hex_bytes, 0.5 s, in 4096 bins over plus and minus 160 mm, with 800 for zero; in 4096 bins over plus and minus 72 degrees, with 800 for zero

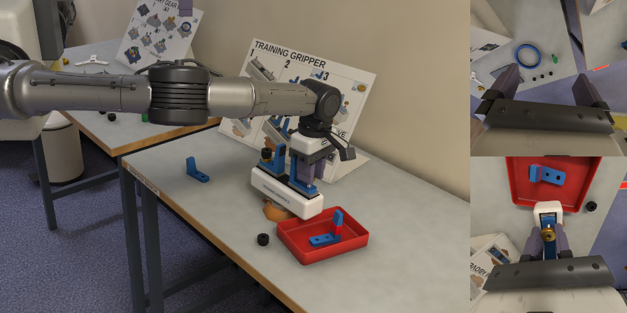R 172 603 1002, 0 100 -1, -72 0 -70, 23. L -140 404 1626, 0 100 0, 6 0 -100, 94. Base. Camera 745, 1 49 87, 100 -2 0

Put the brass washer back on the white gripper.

7FD803882800800800DB0800800800800800800000800800800
